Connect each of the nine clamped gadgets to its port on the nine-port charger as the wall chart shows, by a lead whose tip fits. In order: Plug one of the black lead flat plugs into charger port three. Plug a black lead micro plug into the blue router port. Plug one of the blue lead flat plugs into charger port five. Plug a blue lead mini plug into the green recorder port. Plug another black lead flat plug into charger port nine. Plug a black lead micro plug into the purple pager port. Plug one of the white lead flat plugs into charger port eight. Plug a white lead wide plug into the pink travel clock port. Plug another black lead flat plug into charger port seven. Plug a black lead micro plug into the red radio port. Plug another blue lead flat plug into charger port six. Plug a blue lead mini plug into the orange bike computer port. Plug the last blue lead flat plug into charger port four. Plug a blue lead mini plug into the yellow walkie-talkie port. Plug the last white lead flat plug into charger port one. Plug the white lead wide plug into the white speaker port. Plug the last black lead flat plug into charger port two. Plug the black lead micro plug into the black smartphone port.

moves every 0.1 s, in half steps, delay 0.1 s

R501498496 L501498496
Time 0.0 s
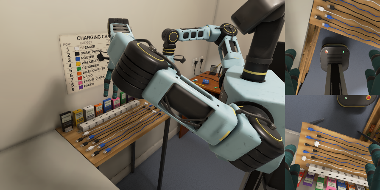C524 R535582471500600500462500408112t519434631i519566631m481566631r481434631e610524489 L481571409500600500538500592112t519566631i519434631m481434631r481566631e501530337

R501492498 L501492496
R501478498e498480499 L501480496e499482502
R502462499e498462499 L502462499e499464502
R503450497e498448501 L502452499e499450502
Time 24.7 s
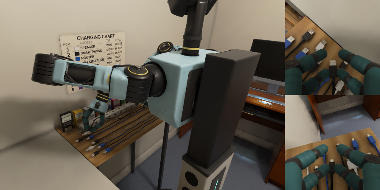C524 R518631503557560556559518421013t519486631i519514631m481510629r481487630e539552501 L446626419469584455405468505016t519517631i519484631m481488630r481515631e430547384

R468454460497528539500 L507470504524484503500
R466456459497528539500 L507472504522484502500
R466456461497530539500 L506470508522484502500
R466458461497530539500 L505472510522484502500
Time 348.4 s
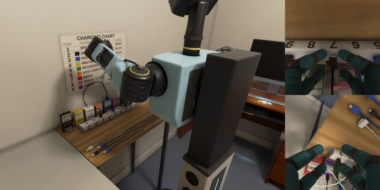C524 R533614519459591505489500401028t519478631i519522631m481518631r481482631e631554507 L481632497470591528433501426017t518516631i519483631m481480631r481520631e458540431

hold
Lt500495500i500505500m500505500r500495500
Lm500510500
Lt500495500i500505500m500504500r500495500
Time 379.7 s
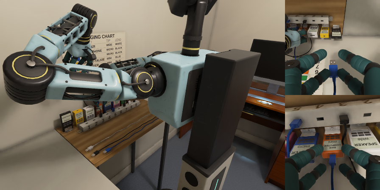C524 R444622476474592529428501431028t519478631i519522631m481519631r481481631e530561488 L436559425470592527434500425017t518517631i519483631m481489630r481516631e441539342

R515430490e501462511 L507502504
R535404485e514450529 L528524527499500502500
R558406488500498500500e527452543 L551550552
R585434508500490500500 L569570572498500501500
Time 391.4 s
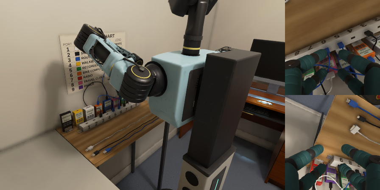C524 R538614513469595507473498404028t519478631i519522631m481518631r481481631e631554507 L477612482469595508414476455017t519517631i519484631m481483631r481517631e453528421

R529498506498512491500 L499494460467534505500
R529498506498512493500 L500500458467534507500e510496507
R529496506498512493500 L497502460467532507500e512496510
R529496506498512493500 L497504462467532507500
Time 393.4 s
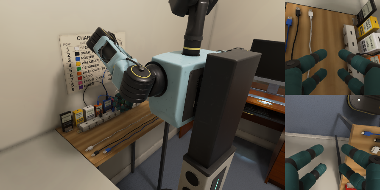C524 R564613519492600505442499419028t519478631i519522631m481518631r481481631e642554496 L474617453438572470433472569017t519517631i519484631m481483631r481517631e461532430

hold
B500500501
B499500508
B499500521
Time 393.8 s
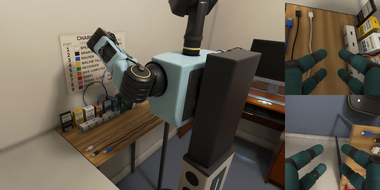C524 R564613519493600505442500418028t519478631i519522631m481518631r481481631e642554496 L474617453438572469433472569017t519517631i519484631m481483631r481517631e461532430

B498500536
B497500549
B496501560
B496501569
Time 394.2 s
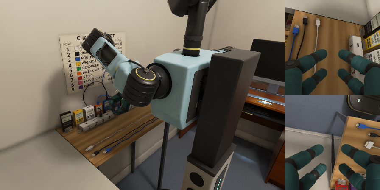C524 R551613519492600504452499412028t519478631i519522631m481518631r481481631e633554504 L469617443442572462426472561017t519517631i519484631m481483631r481517631e460532421

B496501574
B495500575
B495500573
R502500499 B496500568
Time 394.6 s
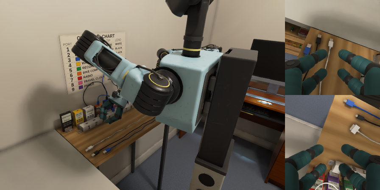C524 R527613514492600502472500404028t519478631i519522631m481518631r481481631e611554516 L464617422452572451414472544017t519517631i519484631m481483631r481517631e459532399

B497501559
B497501548
B498500534
B499500519
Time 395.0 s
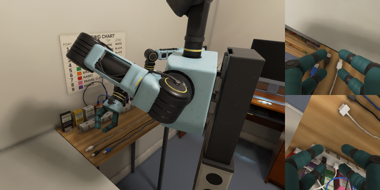C524 R510613507492600501488500401028t519478631i519522631m481518631r481481631e591554523 L462617406460572443408472529017t519517631i519484631m481483631r481517631e461532381

hold
hold
hold
hold
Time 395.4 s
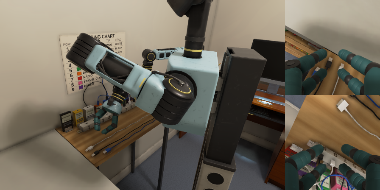C524 R508613506491600500490500401028t519478631i519522631m481518631r481481631e587554524 L462617404461572443408472527017t519517631i519484631m481483631r481517631e462532378

L504510495492506500500
L508520494484512499500
R503498497 L512528495478516498500
L514530496476518497500
L513532498478518498500
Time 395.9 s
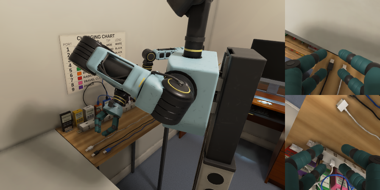C524 R508613506491600501489500401028t519478631i519522631m481518631r481481631e587554524 L463620404459568439409475534017t519517631i519484631m481483631r481517631e463535382

R503498497 L513532498477518500500
L512532501477518500500
R503498497 L512532501476518497500
L513534504476518497500e520550537
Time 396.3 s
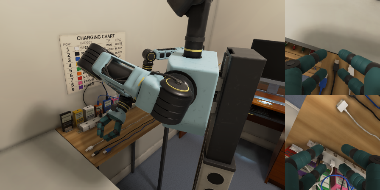C524 R508613506491600501490500401028t519478631i519522631m481518631r481481631e587554524 L465625404452559435413482547017t519517631i519484631m481483631r481517631e466541389

L513534506478518498500e516560530
R503496497 L512532508477518500500e519558528
Re502500501 L512532508478518498500e518562524
L512532510478516498500e519564520
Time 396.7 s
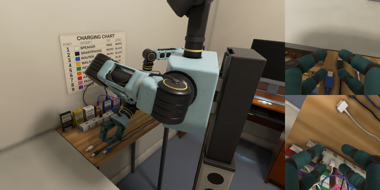C524 R509613506492600500490500401028t519478631i519522631m481518631r481481631e587554524 L467631405446550432419491558017t519517631i519484631m481483631r481517631e469551394

L512530510480516498500e517564513
L508520507485512500500e511544505
Le507522504
hold
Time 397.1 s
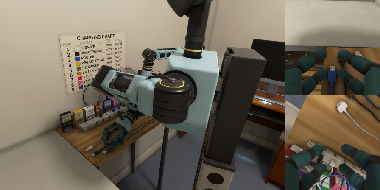C524 R509612506491600500490500401028t519478631i519522631m481518631r481481631e588553523 L468636407440541431424500565017t519517631i519484631m481483631r481517631e472561397

hold
hold
L499512496
L499524496e500526494
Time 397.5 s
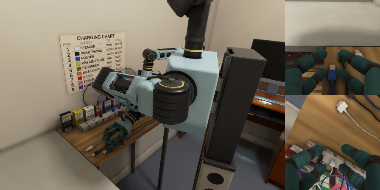C524 R509612506491600500490500401028t519478631i519522631m481518631r481481631e588554523 L469636407439541431425500566017t519517631i519484631m481483631r481517631e473562397

L499532496e500536492
L501528496e504536495
L501520496e503522497
Le502514499
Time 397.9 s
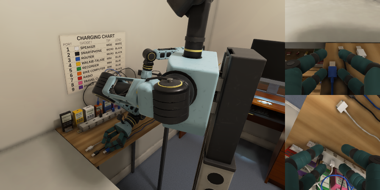C524 R509612506491600500489500401028t519478631i519522631m481518631r481481631e588554523 L468641407440540431425500566017t519517631i519484631m481483631r481517631e473567396

hold
hold
R501500498502500501500
hold
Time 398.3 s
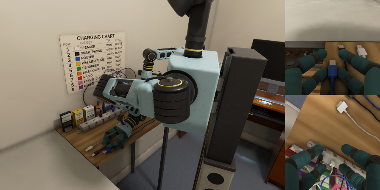C524 R509612505491600500489500401028t519478631i519522631m481518631r481481631e587553523 L468642407439540431425500566017t519517631i519484631m481483631r481517631e473568396

hold
Lm500507500r500492500
Lm500516494r500484494
hold
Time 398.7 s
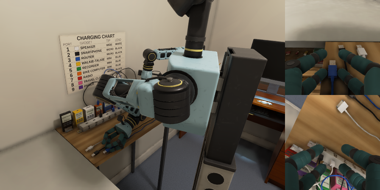C524 R509613506491600501490500401028t519478631i519522631m481518631r481481631e588553523 L468642407439540431425500566017t519517631i519484631m481484631r481516632e473568396

Lm500511495r500486493
L503504497r499487494
Lr499487495
Lr498487495
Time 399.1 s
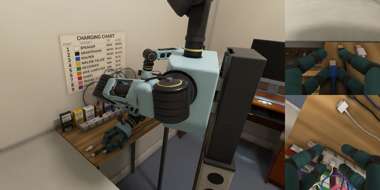C524 R509613506491600501490500401028t519478631i519522631m481518631r481481631e588553523 L468642407439540431425500566017t519517631i519484631m481488630r481516631e473568396

Lr498488495
Lr498488495
Lr498489496
Lr498489496
Lr497489496
Lr497490496
Rm500504500r500497500 L505498497m500509497r497490497
L504470501r497491497
Rm500503500r500497500 L505434506r496491497e489448501
L502398507505504497500m501510495r496490496e482412497
R501498496e500502500 L500380506509508498500r496490496e481390488
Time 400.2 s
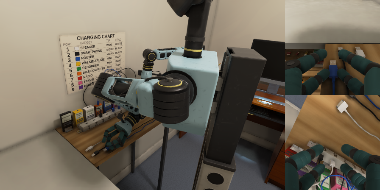C524 R509613506491600501489500401028t519478631i519522631m481522631r481479631e588553523 L469635407439541432425500567017t519517631i519484631m481488630r481516631e471560396

L496370505511512497500m501510495r495490496e481384478
L492368506511512497500m501509496r495489496e495372476
L488366505511512497500m501509496r495489496e514358475
L486366504509512498500m501509496r495489496e532348470
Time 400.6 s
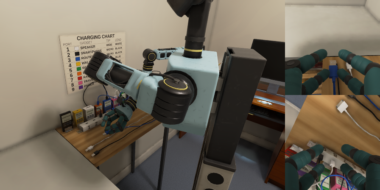C524 R509613505491600501490500401028t519478631i519522631m481522631r481478631e588554523 L468616409436547439430497571017t519517631i519484631m481488630r481516631e468544392

L487366502509512498500e548346462
L487366502511512499500e561352453
L486368504511510497500e565366442
L485368508511512497500e565386433
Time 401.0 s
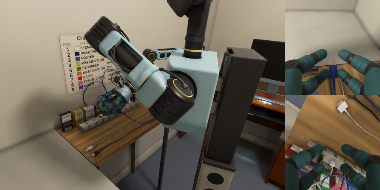C524 R509613506491600501490500401028t519478631i519522631m481522631r481478631e588554523 L465593410432551447436493576017t519517631i519484631m481488630r481516631e475518385

L482370511511512497500e552414430
R496500493499500502500 L479372517511512499500e535438431
R473510471500494508500 L477374522511512499500e520458437
R449522448498486514500 L473376528511512499500e513472448
